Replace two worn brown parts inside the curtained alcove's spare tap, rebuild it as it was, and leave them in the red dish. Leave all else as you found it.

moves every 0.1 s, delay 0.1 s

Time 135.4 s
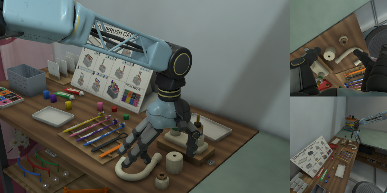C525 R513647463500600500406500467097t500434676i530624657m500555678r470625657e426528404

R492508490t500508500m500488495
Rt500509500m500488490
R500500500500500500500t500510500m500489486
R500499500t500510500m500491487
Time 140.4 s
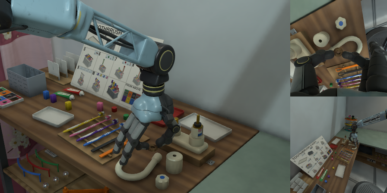C525 R504647485498600499408497461021t500476658i530599675m500520660r470599675e431525414

R494497556500500502500
R497498556500500502500
R500499556500500502500
R504500556499500502500
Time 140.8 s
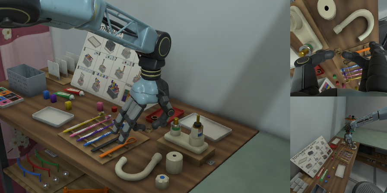C525 R503646508495600498408494461021t500476658i530599675m500520660r470599675e439527429

R506501556499500502500
R509502556499500502500
R512503555
R515504555500500501500
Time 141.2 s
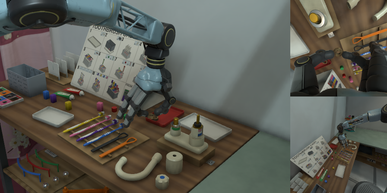C525 R507647531491600496408491461021t500476658i530599675m500520660r470599675e446534449

R517504554500500501500
R520506551500500501500
R522508548500500501500
R520509539
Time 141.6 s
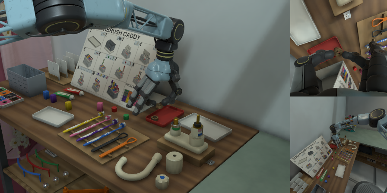C525 R515649552488599496409488462021t500476658i530599675m500520660r470599675e451545470

R516510528
R510507514499500499500
hold
hold
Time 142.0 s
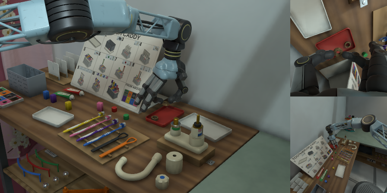C525 R519652560488599495409487462021t500476658i530599675m500520660r470599675e452552481

hold
hold
hold
R500510500
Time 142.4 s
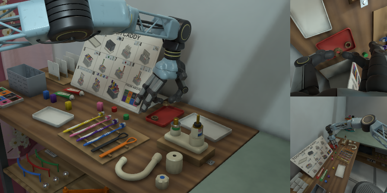C525 R519652559489599495409488462021t500476658i530599675m500520660r470599675e452552481

R500521501501499500500
R500527501
R501524500
R500519500
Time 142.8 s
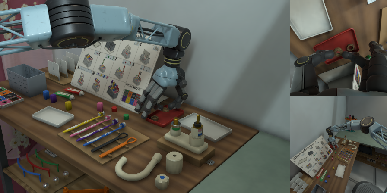C525 R519661560488599496409488461021t500476658i530599675m500520660r470599675e453557481

R500515500
R500507500
hold
hold
